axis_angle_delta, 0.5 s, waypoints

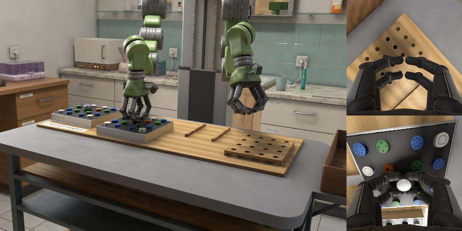R 560 19 55, 0 0 -100, 100 -7 0, 6, tips 19 -12 129, 18 10 130, -18 9 130, -18 -8 130. L 531 420 127, 27 27 -93, 72 -70 0, 2, tips 18 9 130, 18 -9 130, -18 -10 131, -18 9 131. Base. Camera 1612 720 390, -86 -45 -24, -47 88 3

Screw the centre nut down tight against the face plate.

right position: -0.1 0.0 0.1; rotation: 0.04 -0.03 -1.00 0.2; gripper: 2.2; thumb: 0.0 -0.7 0.0; index: 0.0 1.0 0.0; middle: 0.0 1.1 0.0; ring: 0.0 -1.3 0.0
left position: 0.0 0.0 0.0; rotation: 0.97 -0.22 -0.01 0.1; thumb: 0.0 0.0 0.0; index: 0.0 0.0 0.0; middle: 0.0 0.0 0.0; ring: 0.0 0.0 0.0
base: 0.0 0.0 0.0
